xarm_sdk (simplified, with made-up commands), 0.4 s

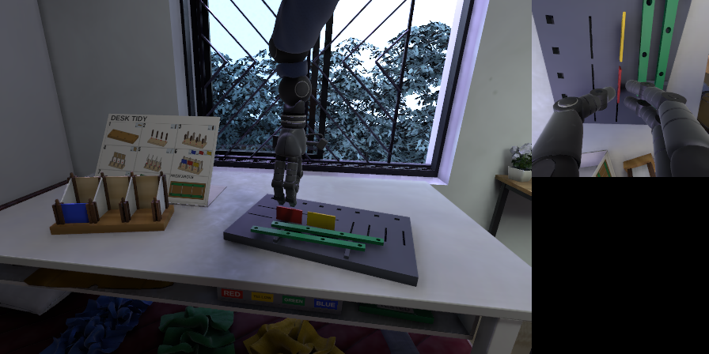R 800 -445 96, -4 0 -100, -100 3 4, 15, tips 0 -20 177, 15 18 178, -15 18 178. Base. Camera 147 -626 367, 89 34 -31, 36 -93 1
arm.set_servo_cartesian([799.5, -445.2, 95.8, 177.9, 0.1, -91.9])
arm.set_gripper_position(84)
arm.move_thumb(0.0, -19.7, 177.1)
arm.move_index(15.2, 17.8, 178.1)
arm.move_middle(-15.2, 17.7, 178.4)
base.move(0.0, 0.0, 0.0)

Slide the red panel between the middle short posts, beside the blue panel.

arm.set_servo_cartesian([800.6, -447.0, 88.7, 178.5, -0.1, -92.2])
arm.set_gripper_position(87)
arm.move_thumb(0.0, -20.6, 177.0)
arm.move_index(15.2, 17.6, 178.2)
arm.move_middle(-15.2, 17.1, 178.5)
